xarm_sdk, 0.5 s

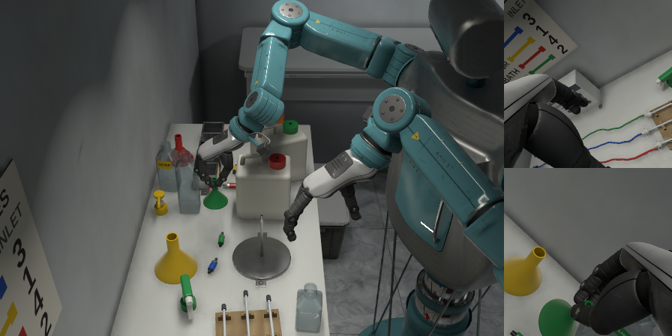R 554 -217 994, 6 -1 -100, 95 -30 6, 2, tips 16 38 123, 21 52 123, 4 58 125. L 461 171 1175, 0 0 -100, -100 0 0, 96, tips 15 12 123, 21 -106 124, 4 -106 125. Base. Camera 776 783 1790, -24 -77 -60, -95 31 -1
right.set_servo_cartesian([553.6, -217.3, 994.4, 176.7, -0.2, 72.6])
right.set_gripper_position(22)
right.move_thumb(16.4, 37.6, 123.1)
right.move_index(21.2, 52.0, 123.4)
right.move_middle(3.5, 58.3, 124.9)
left.set_servo_cartesian([461.5, 171.2, 1175.1, 179.9, 0.0, -89.9])
left.set_gripper_position(850)
left.move_thumb(15.2, 12.0, 123.1)
left.move_index(21.2, -105.7, 124.2)
left.move_middle(4.1, -106.2, 125.3)
base.move(0.0, 0.0, 0.0)

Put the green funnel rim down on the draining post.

right.set_servo_cartesian([482.4, -137.2, 1029.3, 177.2, 0.1, 83.1])
right.set_gripper_position(0)
right.move_thumb(14.3, 43.8, 121.2)
right.move_index(20.2, 50.1, 123.5)
right.move_middle(4.6, 52.9, 122.9)
left.set_servo_cartesian([461.3, 171.2, 1175.3, 180.0, 0.0, -89.9])
